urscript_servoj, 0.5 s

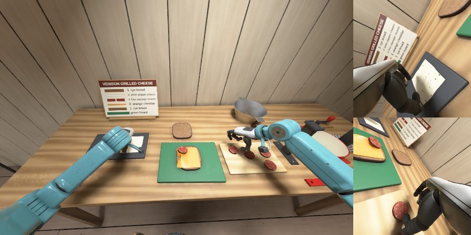R joints 44 44 -40 94 63 -62 -10, 536 -235 61, 1 1 -100, 77 64 1, 35, tips 15 13 111, 15 81 111, 6 44 74. L joints 22 36 -28 121 0 -96 36, 464 310 61, 1 34 -94, -98 -18 -7, 24, tips 16 -20 107, 16 -74 108, 6 -44 74. Torso joints 349. Base. Camera 138 11 553, 75 10 -66, 14 -99 0
servoj([0.7714, 0.7755, -0.6984, 1.6424, 1.0938, -1.0888, -0.1724]) # right
rq_move(163) # right
set_thumb([0.015, 0.013, 0.111]) # right
set_index([0.015, 0.081, 0.111]) # right
set_middle([0.006, 0.044, 0.074]) # right
servoj([0.3836, 0.6256, -0.4906, 2.1106, -0.0041, -1.6800, 0.6275]) # left
rq_move(192) # left
set_thumb([0.016, -0.020, 0.107]) # left
set_index([0.016, -0.074, 0.108]) # left
set_middle([0.006, -0.044, 0.074]) # left
set_torso([0.349])
set_base([0.000, 0.000, 0.0000])

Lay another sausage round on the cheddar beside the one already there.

servoj([0.7420, 0.7592, -0.7101, 1.6018, 1.0751, -1.0432, -0.2005]) # right
rq_move(164) # right
set_thumb([0.015, 0.012, 0.111]) # right
set_base([0.000, 0.000, -0.0001])
